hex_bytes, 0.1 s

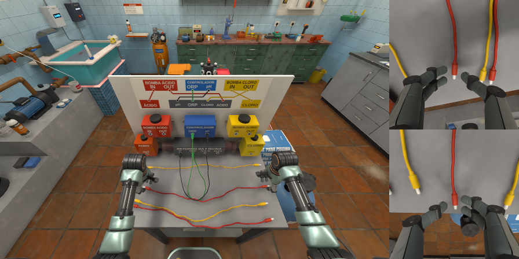R 371 715 301, 7 100 0, -7 0 100, 25, tips 0 -21 146, 12 21 147, -12 21 146. L -248 714 293, -6 100 2, -33 0 -94, 25, tips 0 21 146, 12 -21 147, -12 -21 147. Base. Head 0 46. Camera 762, 0 72 70, 100 0 0

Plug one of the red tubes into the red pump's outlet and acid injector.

8128058627FF8027EDCCC800800800800800800800800800813802862800800800CDB800800800800800800800800800800800800800800
